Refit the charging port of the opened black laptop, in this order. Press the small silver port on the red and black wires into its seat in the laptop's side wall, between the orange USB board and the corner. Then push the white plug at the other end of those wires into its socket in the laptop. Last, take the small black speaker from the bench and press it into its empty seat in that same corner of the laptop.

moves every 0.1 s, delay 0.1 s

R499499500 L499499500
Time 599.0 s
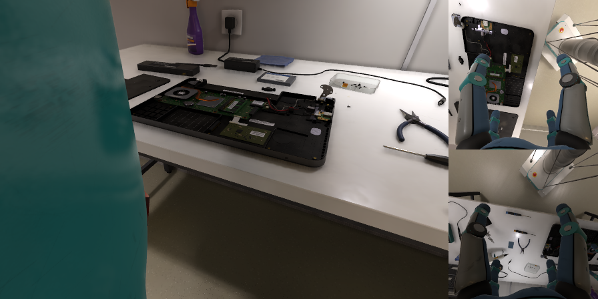C535 R574476274500600501450500587126t500427623i572500623m500572623r428500623e590435204 L514502326499600500550500413126t500573623i573500623m500427623r427500623e451462360

Li502500499r498500499
Li508500496r492500496
Li514500492r486500492
Li519500488r484500490
Li516500489r485500491
Li511500492r488500492
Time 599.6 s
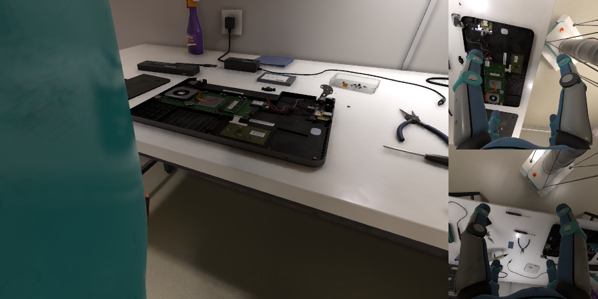C535 R574476274500600500450500587126t500427623i572500623m500572623r428500623e590435204 L514502326499600500550500413126t500573623i590500613m500427623r412500614e451462360

Li507500495r492500494
hold
Lt500499500m500501500
L504502503500503500500t500491500m500509500
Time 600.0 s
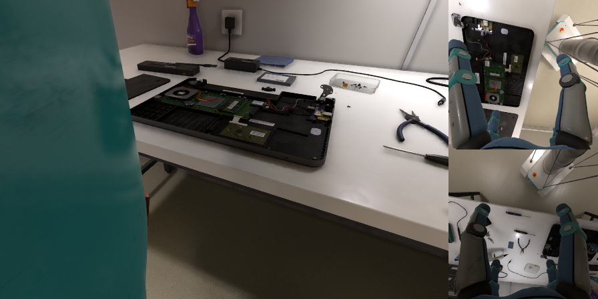C535 R574476274500600500450500587126t500427623i572500623m500572623r428500623e590435204 L514502327500600500549500413126t500572623i597500608m500428623r406500610e451462360

L510508508500509500500t500488500m500512500
L516513513500514500500t500489500m500511500
L519515516500516500500t500491500m500511500
L520516517500517501500t500493500m500511500
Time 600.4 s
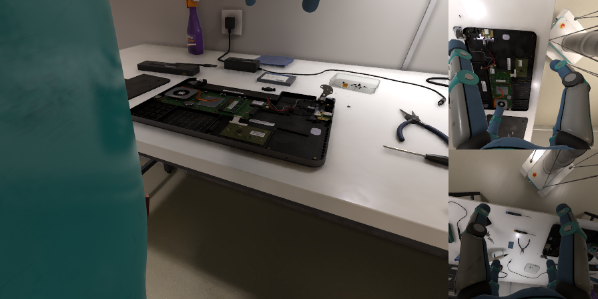C535 R574476274500600500450500587126t500427623i572500623m500572623r428500623e590435204 L520507332499600499533500406106t500560623i597500608m500440623r406500610e455467361

L520517518501518501500m500511500
L521517518501518500500t500495500m500511500
L521517518500518500500t500494500m500511500
R499498499 L520517517500518500500t500493500m500511500
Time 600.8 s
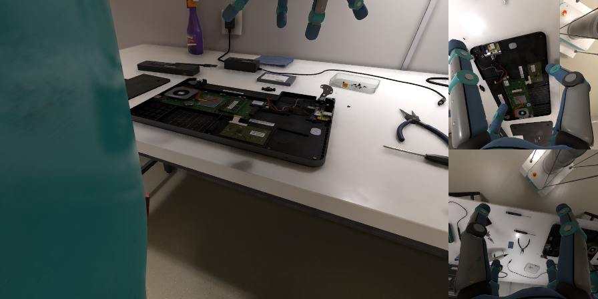C535 R574476274500600500450500587126t500427623i572500623m500572623r428500623e590435204 L531516340498600500504500400083t500551624i597500608m500455624r406500610e462474361

L520517517501518500500t500492500m500512500
L520517518501518500500t500492500m500512500
L521516518500518500500t500492500m500512500
L521516518500518500500t500491500m500513500
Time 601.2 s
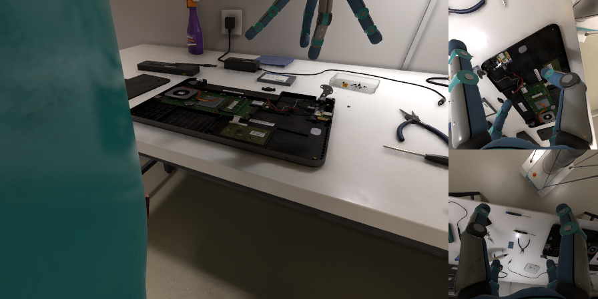C535 R574476274500600500450500587126t500427623i572500623m500572623r428500623e590435204 L540524348498600500477499403061t500542624i597500608m500468624r406500610e469479361

L520516517501518500500t500488500m500513500
L517516514501516500500t500487500m500513500
L512516510500513500500t500487499m500512499
L507514507500509500500t500487499m500507499
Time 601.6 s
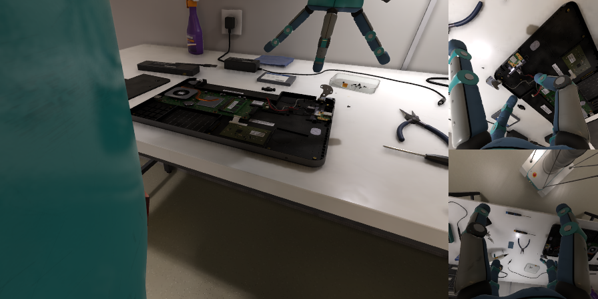C535 R574476274500600500450500587126t500427623i572500623m500572623r428500623e590435204 L546530354497600501458500409036t500529624i597500608m500480624r406500610e475483360

L503512504t500487499m500505499
L502512502t500494500
L501512500t500492496i498500501m500516492r500500499
L500511499t500497500i499500500m500501500r498500498
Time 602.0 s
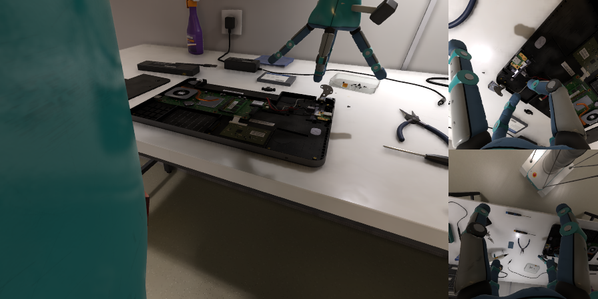C535 R574476274500600500450500587126t500427623i572500623m500572623r428500623e590435204 L548537355497600501455500411013t500516621i595500609m500490620r406500611e477485359

L499511500t500493497i499500500m500509495r499500499
L499512500t500485492i497500503m500517488r500500499
L499512500t500501501i501500499m500498502r497500497
L499508499t500496498i499500501m500507497r499500499
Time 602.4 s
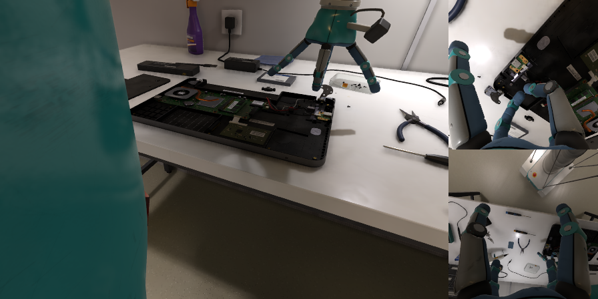C535 R574476274500600500450500587126t500427623i572500623m500572623r428500623e590435204 L548543355497600501455500411000t500510619i594500610m500497617r408500612e476488359

Lt500507505i502500498m500487507r496500496
Lt500504503r497500497
hold
hold
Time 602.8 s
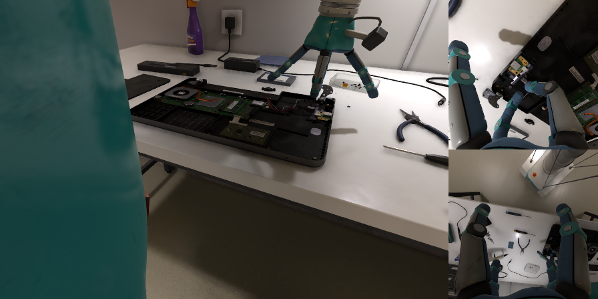C535 R574476274500600500450500587126t500427623i572500623m500572623r428500623e590435204 L548543355497600501455500411014t500514623i596500608m500487622r408500613e476488358

hold
hold
L499497500
hold
hold
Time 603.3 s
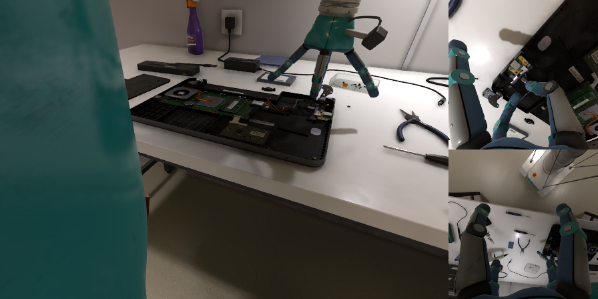C535 R574476274500600500450500587126t500427623i572500623m500572623r428500623e590435204 L548543355497600501455500411016t500515623i596500608m500485623r409500613e476488359

L499500499
L499507499500501500500
L499515498500502500500
L498518498
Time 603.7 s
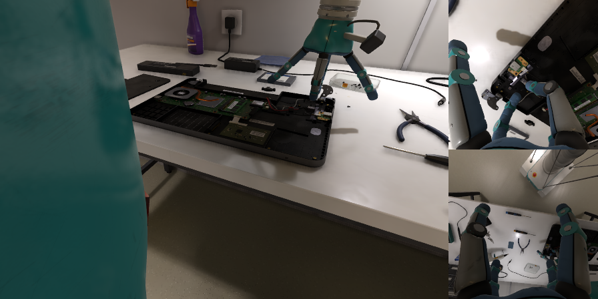C535 R574476274500600500450500587126t500427623i572500623m500572623r428500623e590435204 L548546354497600501454500411016t500515623i596500608m500485623r409500613e476490358

L498516499500502499500
L499509499
hold
hold
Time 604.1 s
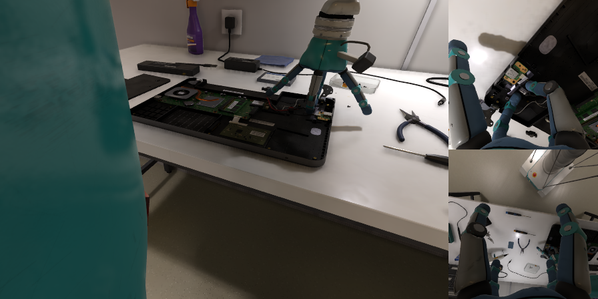C535 R574476274500600500450500587126t500427623i572500623m500572623r428500623e590435204 L547551354498600501452500412016t500515623i596500608m500485623r409500613e476492358

hold
Lt500495500m500504500r495500496
hold
Lm500504500
Lt500495500m500505500
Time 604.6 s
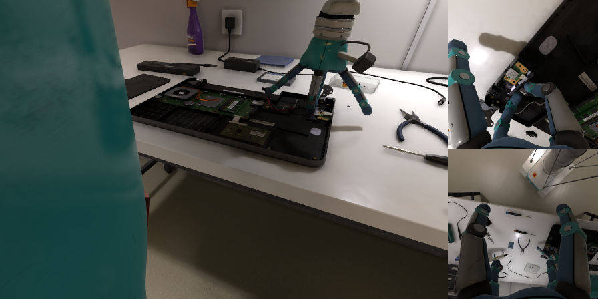C535 R574476274500600500450500587126t500427623i572500623m500572623r428500623e590435204 L547551354498600501452500412009t500510623i596500608m500489623r405500610e476492358

L499499500t500495500m500505500
Lt500498500m500501500
Lt500497497i499500501m500506496
Lt500494495i497500503m500511493r503500502
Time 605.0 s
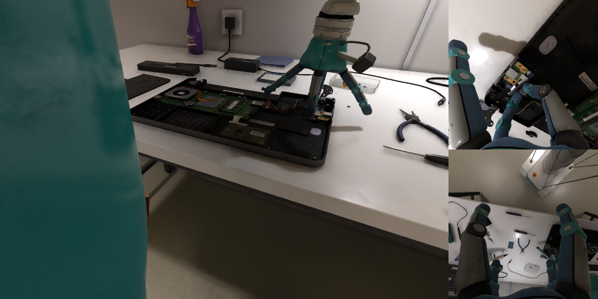C535 R574476274500600500450500587126t500427623i572500623m500572623r428500623e590435204 L547551354498600501452500412006t500509624i596500608m500489624r404500609e476492358

Lt500491494i495500504m500514491r506500505
Li495500504m500512493
Li495500504r505500504
Li495500504r505500504
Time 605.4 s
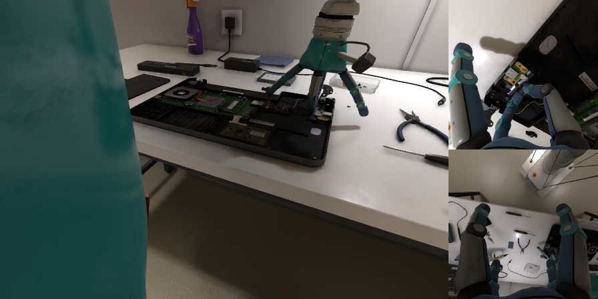C535 R574476274500600500450500587126t500427623i572500623m500572623r428500623e590435204 L547551354498600501452500412004t500508622i591500613m500491622r409500613e476492358

Li495500504r506500504
Li494500504r506500504
L500493500i494500504m500511494
L500484500i494500504r505500503
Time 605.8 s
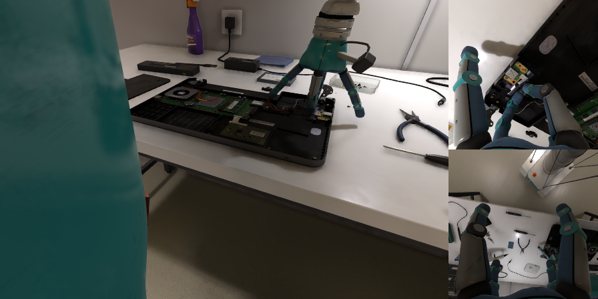C535 R574476274500600500450500587126t500427623i572500623m500572623r428500623e590435204 L547550354498600501452500412000t500507622i585500617m500493621r416500618e476491358

L500475501t500495497i494500503m500508496
L501469503500499500500t500496498i496500502m500507496
L502466504500498500500t500502503i514500489m500498503r486500489
L501465505500497500500t500500503m500500503r485500489
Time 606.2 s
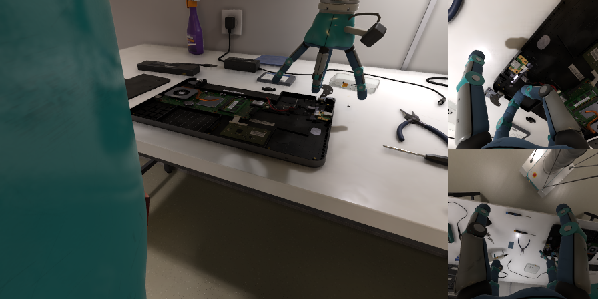C535 R574476274500600500450500587126t500427623i572500623m500572623r428500623e590435204 L548538355498600501453500412000t500505621i582500619m500495621r417500619e476486359

L500467504500497500500t500498502
L500471503500497500500m500504501
L497480501t500495498i502500499m500506497r499500499
L496491499t500492495i499500501m500512493r503500502
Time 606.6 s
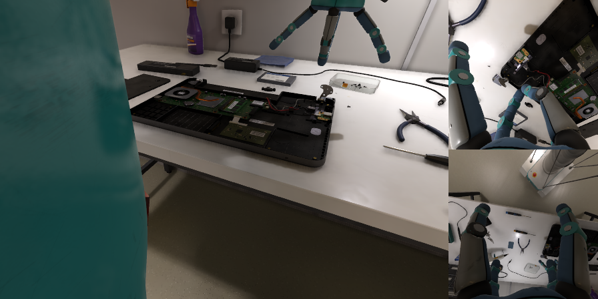C535 R574476274500600500450500587126t500427623i572500623m500572623r428500623e590435204 L548527357498600501457500410000t500505624i596500609m500494624r404500609e477481360

L497497499t500495497i497500503m500506496r505500504
Lt500495498i495500504m500506497r505500504
Lt500495498i495500504r504500503
L499500499i495500503r504500503
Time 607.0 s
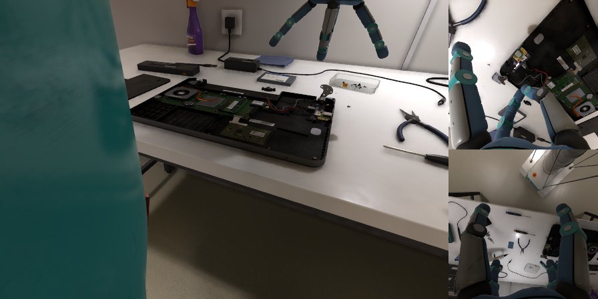C535 R574476274500600500450500587126t500427623i572500623m500572623r428500623e590435204 L547527357498600501457500410000t500504624i591500613m500494624r410500613e476480360

L499508498t500499498i499500501m500502498r501500500
L499518497500501500500t500506499i504500497m500495499r496500497
L499526496500502500500t500511499m500491499r493500495
L500530496500503500500t500510500i505500496m500491500r495500496
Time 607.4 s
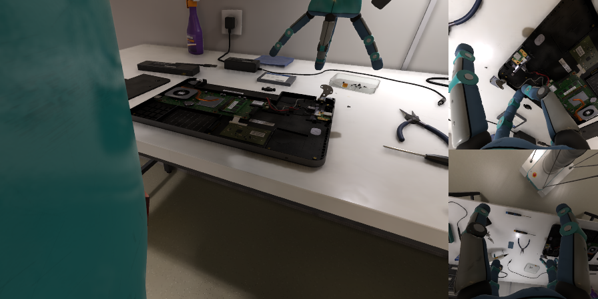C535 R574476274500600500450500587126t500427623i572500623m500572623r428500623e590435204 L547536356498600501455500411008t500511623i593500611m500490622r406500610e476484359

L499530496r496500497
L499528496501502500500
L499522497m500499500
L500517499500501500500
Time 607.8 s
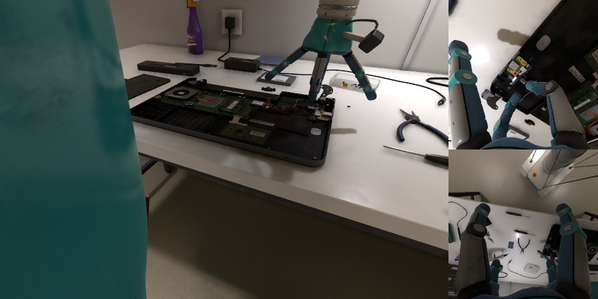C535 R574476274500600500450500587126t500427623i572500623m500572623r428500623e590435204 L547547354498600502453500412017t500515623i596500609m500485623r403500608e476489358

L499514499t500499500
L499511500
L499506500
hold
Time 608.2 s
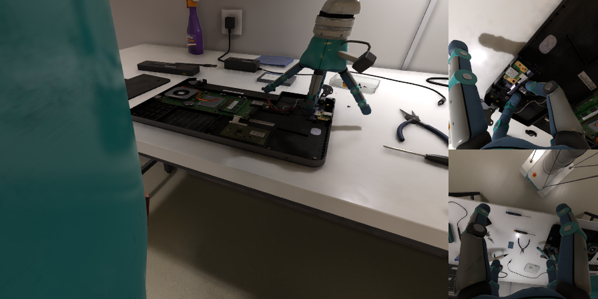C535 R574476274500600500450500587126t500427623i572500623m500572623r428500623e590435204 L547551354498600501452500412016t500514623i596500609m500485623r403500608e476492358

hold
hold
L500498499t500495500m500504500
hold
L500498499t500495500m500505500
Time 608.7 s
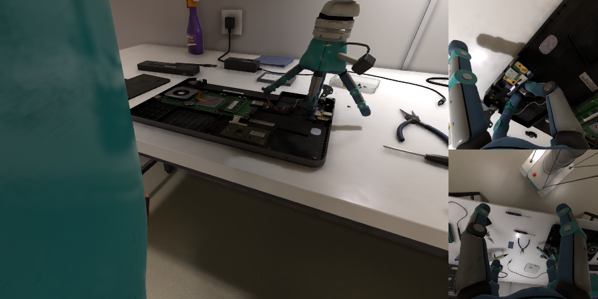C535 R574476274500600500450500587126t500427623i572500623m500572623r428500623e590435204 L547551354498600501453500412010t500511623i596500609m500487623r403500608e476492358

Lt500495500m500505500
Lt500495500m500505500
Lt500497499m500504498
Lt500494496i497500502m500510494r502500502
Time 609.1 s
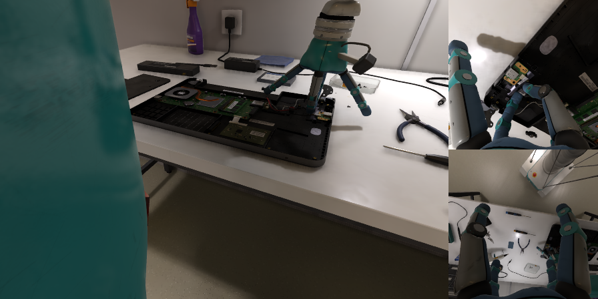C535 R574476274500600500450500587126t500427623i572500623m500572623r428500623e590435204 L547551354498600501453500412006t500508624i596500609m500489624r403500608e476492358

Lt500491493i495500504m500515490r505500504
L500494500t500490493i495500504r507500505
L500488500t500489494i495500504m500515492r506500505
L500479501i495500504m500514492r505500504
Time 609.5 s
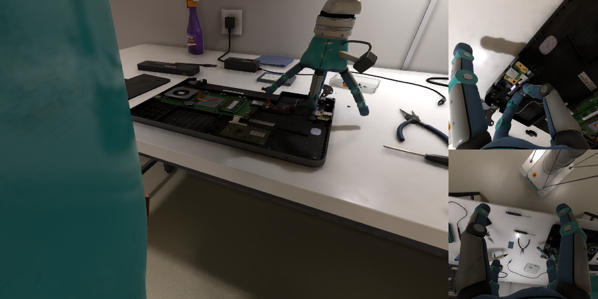C535 R574476274500600500450500587126t500427623i572500623m500572623r428500623e590435204 L548548354498600501452500412004t500508623i590500613m500491623r410500613e476491358

L500471503i494500504r506500504
L501465504500499500500i494500504
L502464505500497500500i494500504r505500504
L502465506500496500500i494500503r506500503
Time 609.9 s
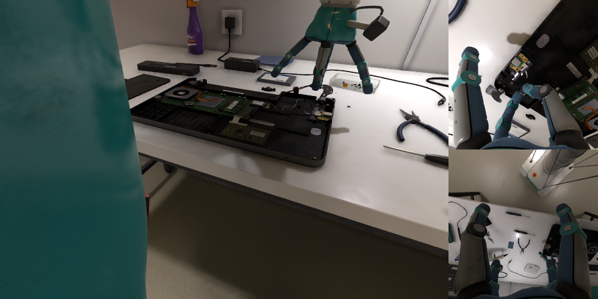C535 R574476274500600500450500587126t500427623i572500623m500572623r428500623e590435204 L548534356498600501455500411004t500508623i584500618m500491623r416500618e477484359

L500469505500497500500i494500503r506500503
L495479500500498500500i495500503r503500502
L491490496i495500503r504500502
L488498494
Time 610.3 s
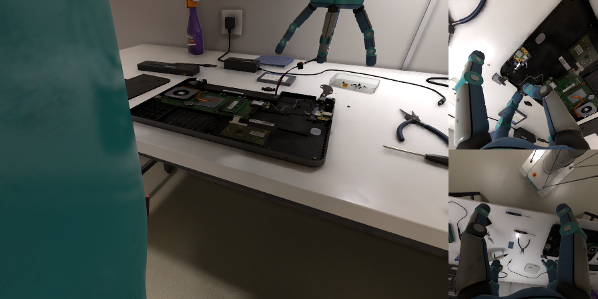C535 R574476274500600500450500587126t500427623i572500623m500572623r428500623e590435204 L547527357498600501457500410004t500508623i579500621m500491623r420500620e475480360

L489501493i498500501r502500501
L493501496r502500500
hold
L499499499
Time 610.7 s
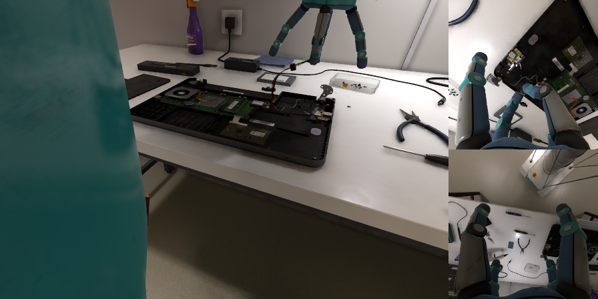C535 R574476274500600500450500587126t500427623i572500623m500572623r428500623e590435204 L544528355498600501457500410004t500508623i576500622m500491623r424500621e473480360

Li499500500r501500501
hold
hold
hold
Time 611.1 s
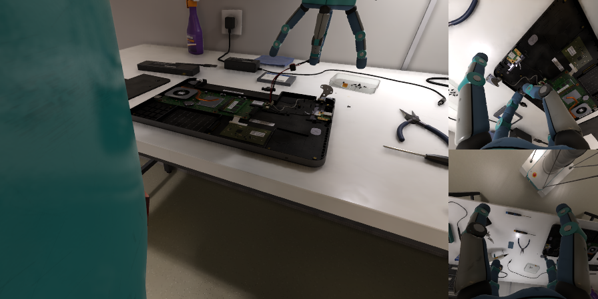C535 R574476274500600500450500587126t500427623i572500623m500572623r428500623e590435204 L544528355498600501457500410004t500508623i575500622m500491623r424500622e473480360

hold
hold
hold
hold
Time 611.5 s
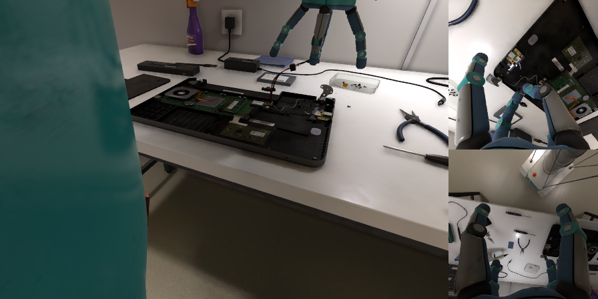C535 R574476274500600500450500587126t500427623i572500623m500572623r428500623e590435204 L544528355497600501457500410004t500508623i575500622m500491623r425500622e473480360

L499494500
L498491500
L497489500501500501500
L497490499501500502500
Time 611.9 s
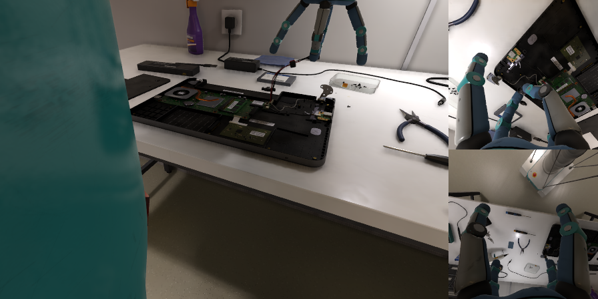C535 R574476274500600500450500587126t500427623i572500623m500572623r428500623e590435204 L543525355496600502457500410004t500508623i575500622m500491623r425500622e473479360

hold
hold
L499499500
hold
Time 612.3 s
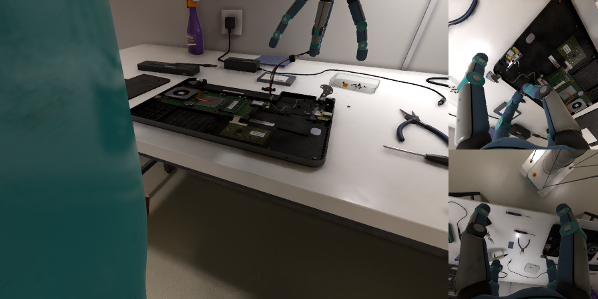C535 R574476274500600500450500587126t500427623i572500623m500572623r428500623e590435204 L543524355496600502457500410004t500508623i575500622m500491623r425500622e473478360

L499498500
hold
hold
L497501501
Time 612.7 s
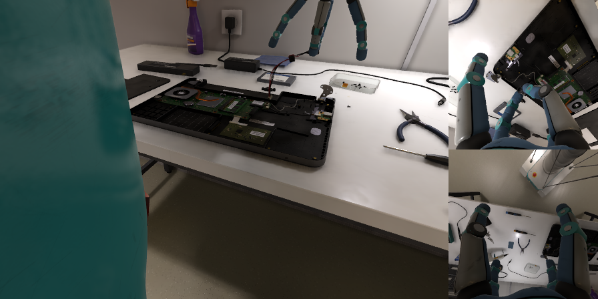C535 R574476274500600500450500587126t500427623i572500623m500572623r428500623e590435204 L543524355496600502457500410004t500508623i575500622m500491623r425500622e473478360

L495504503
L496504502
L498503500
L500502499
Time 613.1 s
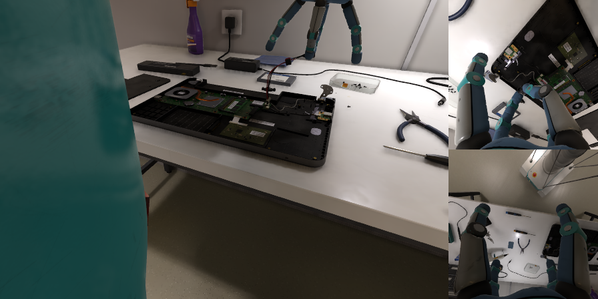C535 R574476274500600500450500587126t500427623i572500623m500572623r428500623e590435204 L542526356496600502457500410004t500508623i575500622m500491623r425500622e472479360

L501502500
L506505501
L512508501
L516510501
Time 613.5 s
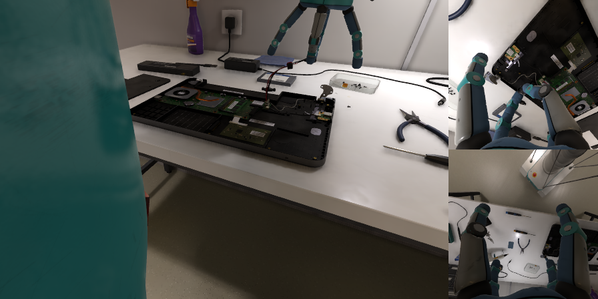C535 R574476274500600500450500587126t500427623i572500623m500572623r428500623e590435204 L546530356495600502457500410004t500508623i575500622m500491623r425500622e474481360

L516511501
L515512500
L514513500
L512514500
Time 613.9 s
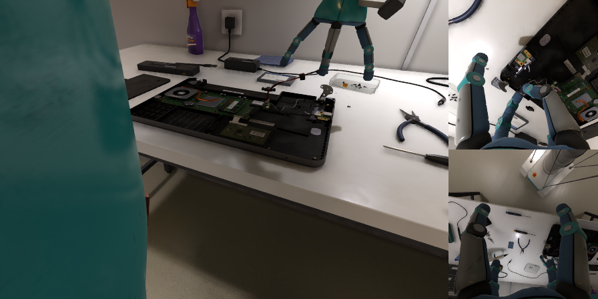C535 R574476274500600500450500587126t500427623i572500623m500572623r428500623e590435204 L551535357495600502457500410004t500508623i575500622m500491623r425500622e481484358

L510516500501500500500
L507518499
L506518499
L505517500
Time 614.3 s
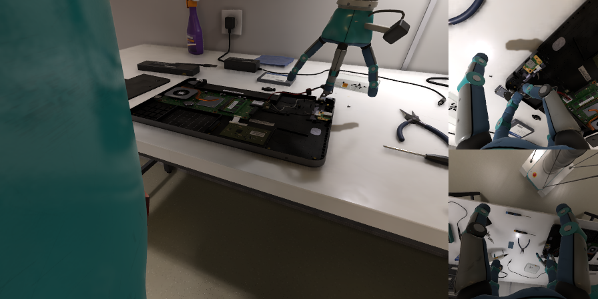C535 R574476274500600500450500587126t500427623i572500623m500572623r428500623e590435204 L555543357495600503457500410004t500508623i575500622m500491623r425500622e485488356

L503515500
L501512499
L500509500
L500504500
